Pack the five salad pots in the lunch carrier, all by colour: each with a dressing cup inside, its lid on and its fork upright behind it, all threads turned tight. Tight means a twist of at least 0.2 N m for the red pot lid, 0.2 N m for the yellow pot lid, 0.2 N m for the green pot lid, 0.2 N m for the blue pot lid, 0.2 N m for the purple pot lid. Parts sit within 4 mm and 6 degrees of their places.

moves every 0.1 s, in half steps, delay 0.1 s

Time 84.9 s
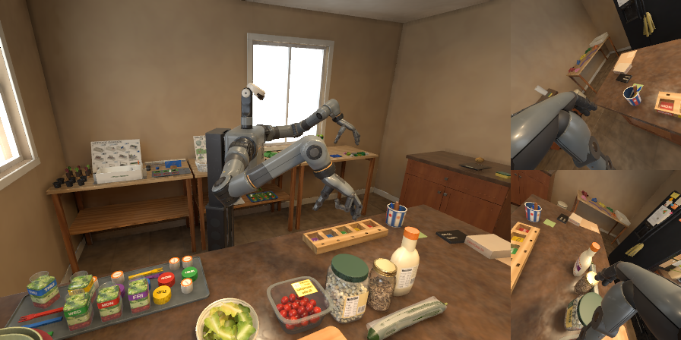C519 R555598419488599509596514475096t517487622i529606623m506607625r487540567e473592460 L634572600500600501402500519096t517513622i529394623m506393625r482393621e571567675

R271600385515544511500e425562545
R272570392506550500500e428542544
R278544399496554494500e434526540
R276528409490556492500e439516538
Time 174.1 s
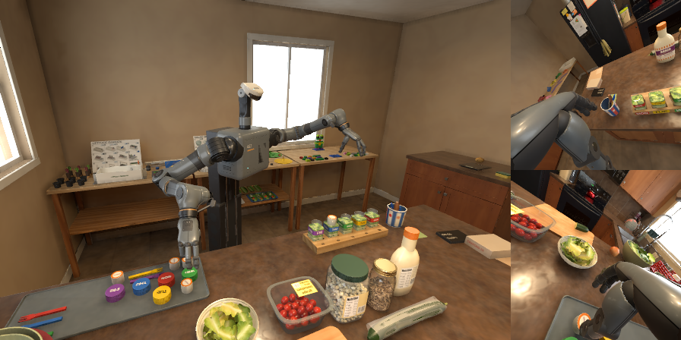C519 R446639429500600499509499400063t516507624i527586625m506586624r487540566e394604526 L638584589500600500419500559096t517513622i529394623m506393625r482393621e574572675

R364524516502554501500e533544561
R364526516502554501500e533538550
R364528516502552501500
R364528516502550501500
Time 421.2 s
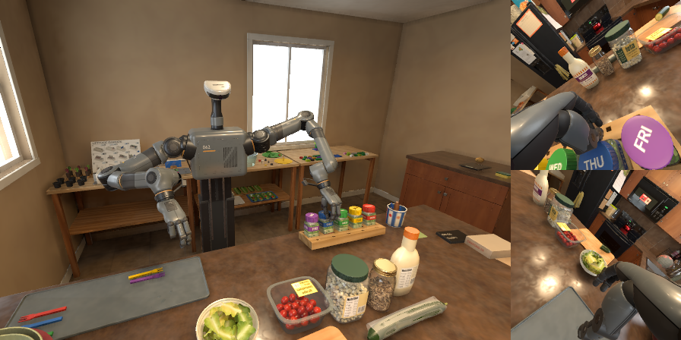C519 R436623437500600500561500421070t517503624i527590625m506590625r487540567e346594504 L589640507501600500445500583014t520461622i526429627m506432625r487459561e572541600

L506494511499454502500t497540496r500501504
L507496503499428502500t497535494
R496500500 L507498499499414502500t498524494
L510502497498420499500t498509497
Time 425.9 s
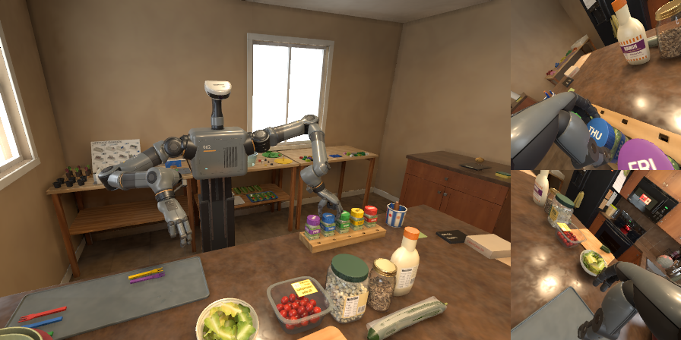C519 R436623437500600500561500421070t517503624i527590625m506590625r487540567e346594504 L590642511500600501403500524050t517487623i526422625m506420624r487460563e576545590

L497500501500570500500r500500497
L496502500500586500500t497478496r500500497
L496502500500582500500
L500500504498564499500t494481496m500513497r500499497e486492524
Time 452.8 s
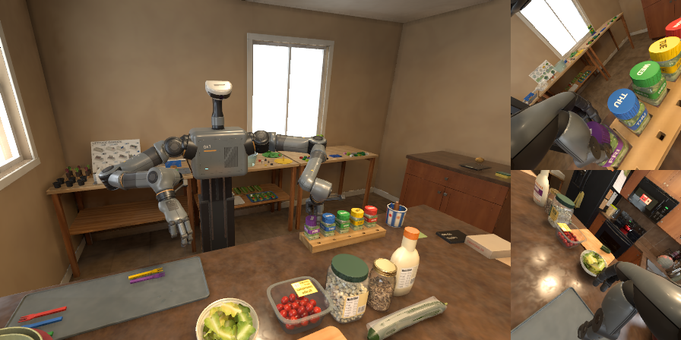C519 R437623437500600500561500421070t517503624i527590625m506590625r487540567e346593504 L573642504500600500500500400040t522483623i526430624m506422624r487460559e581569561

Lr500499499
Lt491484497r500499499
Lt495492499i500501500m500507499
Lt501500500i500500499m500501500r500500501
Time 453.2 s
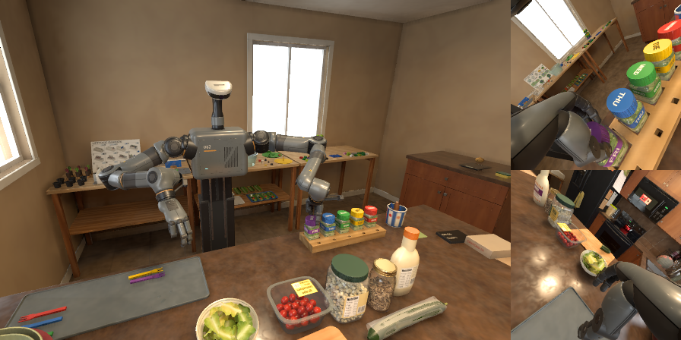C519 R437623437500600500561500421070t517503624i527590625m506590625r487540567e346593504 L573642504501600500497500400040t522482623i526430624m506422625r487458557e581569561

Lt500501500i500499500m500499500r500501501
L491504501t499502500i500498500m500498500
Lt498502500i500498500m500498500
Lt498502500i500498500m500498500
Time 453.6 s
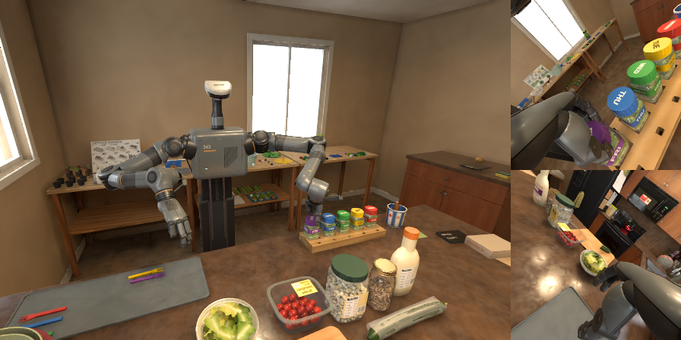C519 R436623437500600500561500421070t517503624i527590625m506590625r487540567e346593504 L572642504501600500496500400045t524485623i526427624m506420625r487459558e581569561

R501500498 L497500501t496508500i501488501m500493500r500501503
Lt494509500i501485501r500501506
Lt493508500i501488501m500496500
Lt497502500i500497500r500500505
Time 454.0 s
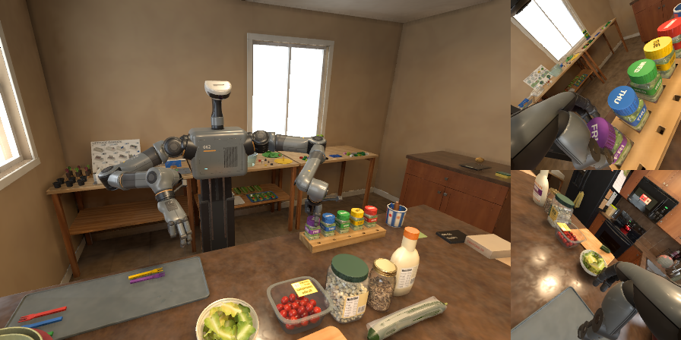C519 R436623437500600500561500421070t517503624i527590625m506590625r487540567e346594504 L571643504500600500496500400063t519493624i527414625m506414625r487460562e581569561

Lt499498500r500500503
hold
Lr500500501
Lr500500501
L500498500
L500496500
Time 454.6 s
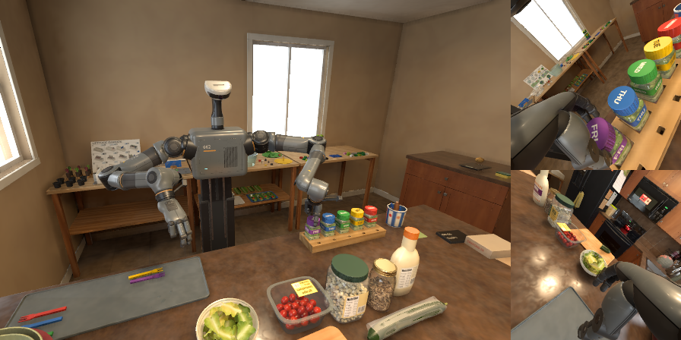C519 R436623437500600500561500421070t517503624i527590625m506590625r487540567e346594504 L571643504500600500496500400062t517493624i527414625m506414625r487460566e581569561

L500496500
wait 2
R499500502
Rt499498500i500503500m500495499
Rt500493500i501508501m500478491
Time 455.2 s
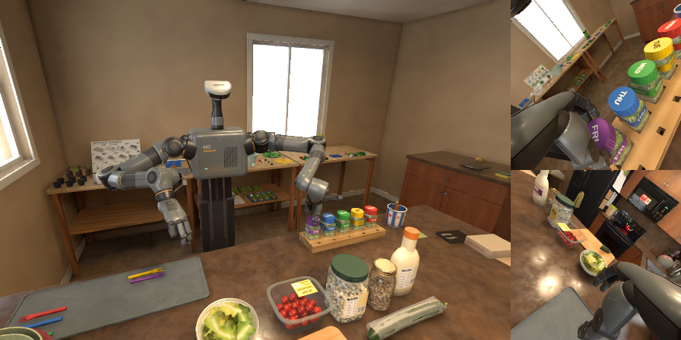C519 R436623437500600500561500421070t517503624i527590625m506590625r487540567e346594504 L571642504500600500496500400062t517493624i527414625m506414625r487460567e581569561

Rt500488499i501512500m500458470
Rt500487498i501511499m500461457
Rt500490498i501507498m500477462
hold
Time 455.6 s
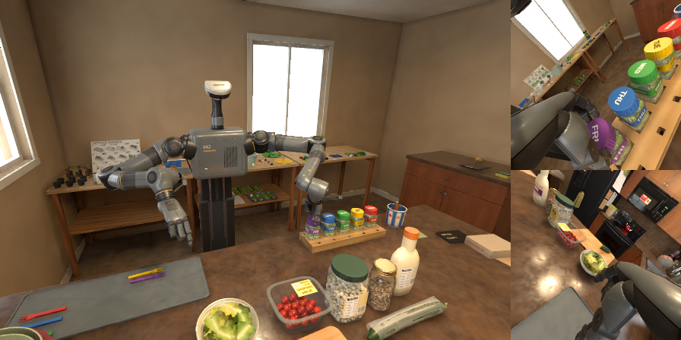C519 R436623437500600500561500421067t517491623i529603624m506547589r487540567e346594504 L571642504500600500496500400062t517493624i527414625m506414625r487460567e581569561

Rm500499492
Ri500501500
hold
hold
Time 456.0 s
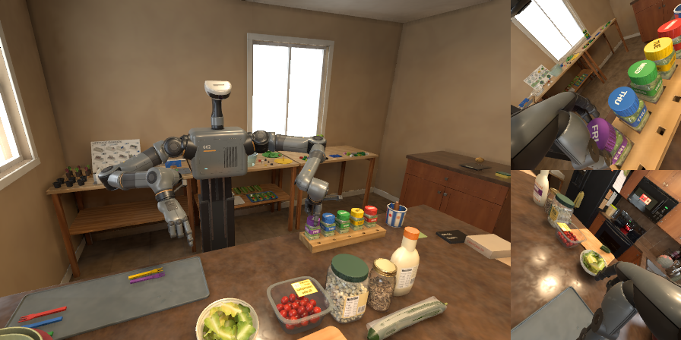C519 R436623437500600500561500421072t517487622i529606623m506544575r487540567e346594504 L571642504500600500496500400062t517493624i527414625m506414625r487460567e581569561

hold
hold
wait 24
R463510489500504500500t500507502i499495501 L500494500t500502500i500498500m500498500
R423524477500510500500t500514502i499489501 L500488500t500508500i501493500m500493500
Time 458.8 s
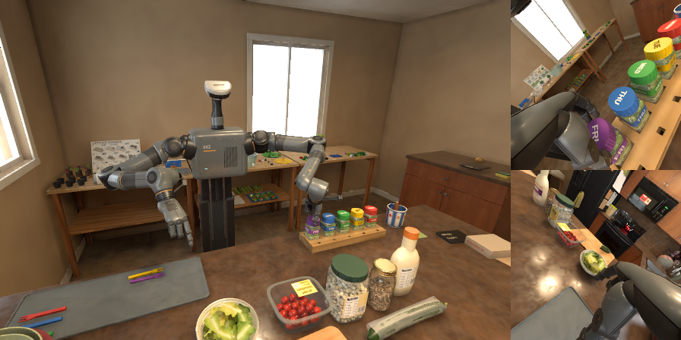C519 R434624436500600500561500420070t517488622i529604624m506544575r487540567e345593505 L572642504500600500496500400063t517493624i527414625m506413625r487460567e581568561

R394534470500514500500t500517499i499485500 L497482501t500512500i501488500m500488500
R380538466500516500500t500513495i499487496 L497476501
R374538464500518500500t500511489i499488489 L501464498500496500500e502480501
R376538465500520500500t500512486i499488485 L503456493500488500500e498476499
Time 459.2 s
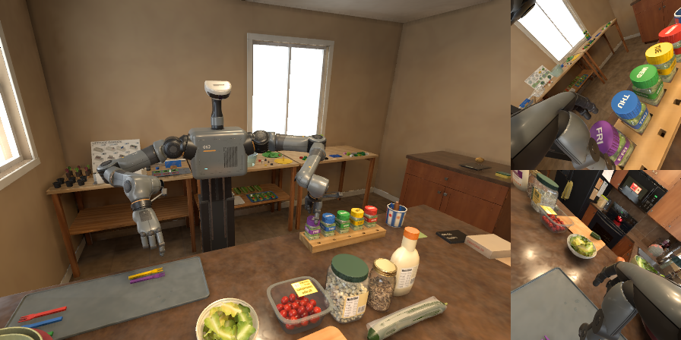C519 R413631430501600500553500415044t517506620i527587622m506544575r487540567e339590514 L571638504500600500497500400085t517504624i528402625m506402625r487460567e581567562

R376540465499522502500t500511489i499489488 L505456487500460500500
R379540463499524502500t500511494i499490494 L507462488500432500500
R380540462500524500500t500510498i499490499 L509464484499410502500
R379540463500524500500t500505499i499495500 L510466480499400502500
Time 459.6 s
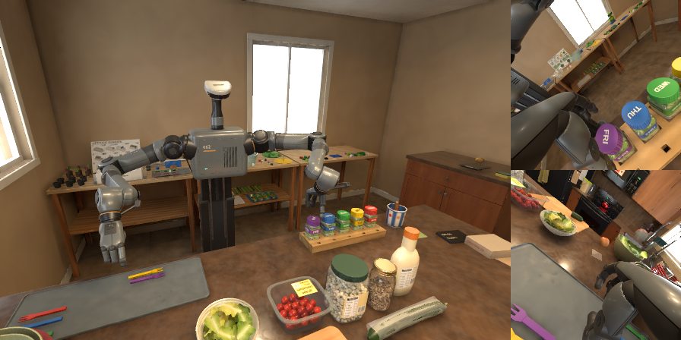C519 R383640421501600500536500407020t517521608i526571609m506544575r487540567e335589524 L573628501501600500541500409087t517505624i528402625m506402625r487460567e581563562

R378540465499524502500t500502500i499495500 L510468476499396502500
R378540465501524503500 L510470476499394502500
R378538465500522500500t500501500 L509474478499394502500e502470538
R379538463500520500500t500502500 L510474480500394500500e500460548
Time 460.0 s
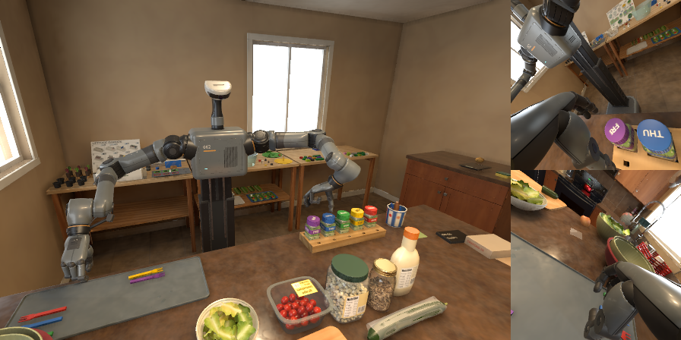C519 R357649413501600500520500402016t517523608i526567609m506544575r487540567e336592524 L575621496500600500593500464087t517505624i528402625m506402625r487460567e581558568

R381540464499518502500t500503500 L510474480500394500500
R388540467499516502500t500501499i500497499m500500499 L508476480499396502500
R415544476499512502500t500501500i500499500 L509478478499396502500
R442542483499508502500t500502499i500498499 L509476478498394499500
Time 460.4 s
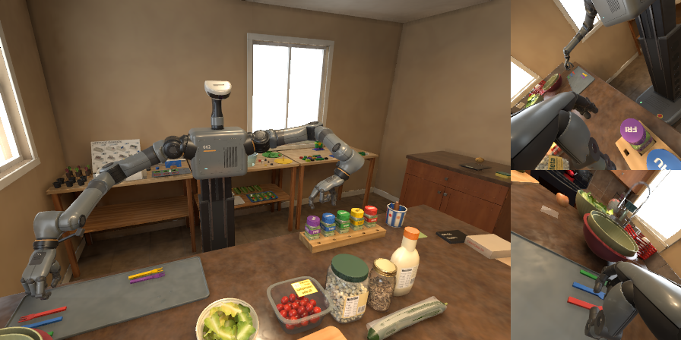C519 R336656406501600501509501400013t517526607i526565608m506544575r487540567e339594519 L577617492500600501595500531087t517505624i528402625m506402625r487460567e580552577

R471526491t500501500i500501500 L509474478498394499500
Rm500500501 L509472478498396499500
Ri500502501 L509474478498406499500
L509476478498416499500
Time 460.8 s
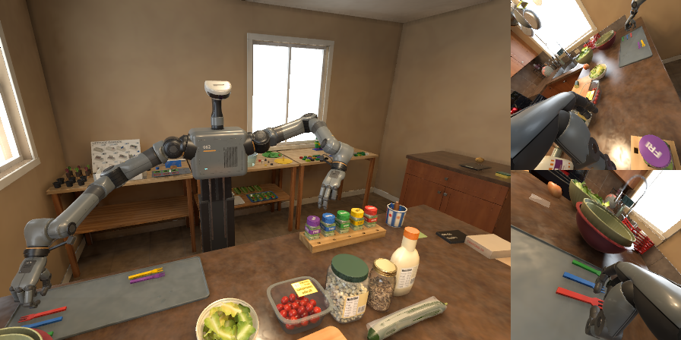C519 R330661404500600500507500400012t517527607i526565608m506544575r487540567e342596515 L579611487500600501546499589087t517505624i528402625m506402625r487460567e576543590

L509476478498424499500
L507476477498432499500
L503480482498448499500
R500500500 L501492492498474499500
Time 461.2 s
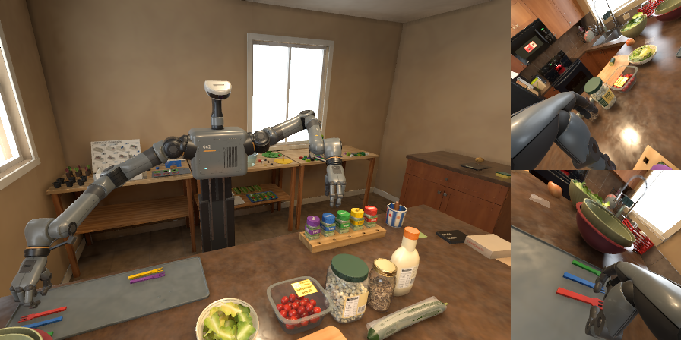C519 R330661404500600500506500400012t517527607i526566609m506544575r487540567e342596515 L581605482500600500494500600087t517505624i528402625m506402625r487460567e573539594

hold
hold
R503500499 L502500501500500500500
R504512500500502500500
